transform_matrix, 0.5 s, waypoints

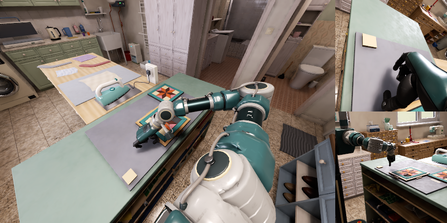R 370 -211 63, 0 0 -100, 51 86 0, 34, tips 15 13 110, 15 81 111, 6 43 74, -10 40 66, -21 40 59. Base. Head -48 44. Camera 106 -67 574, 48 -54 -70, -75 -66 0
matrix: -0.859 0.511 -0.004 0.370 0.511 0.859 0.002 -0.211 0.005 0.000 -1.000 0.063; gripper: 0.034; thumb: 0.015 0.013 0.110; index: 0.015 0.081 0.111; middle: 0.006 0.043 0.074; ring: -0.010 0.040 0.066; little: -0.021 0.040 0.059
base: 0.000 0.000 0.000
head: -0.844 0.767

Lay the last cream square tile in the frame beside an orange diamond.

matrix: -1.000 0.024 -0.007 0.341 0.024 1.000 -0.001 -0.096 0.007 -0.001 -1.000 0.043; gripper: 0.035; thumb: 0.016 0.013 0.109; middle: 0.007 0.044 0.073; little: -0.021 0.039 0.059
head: -0.834 0.769
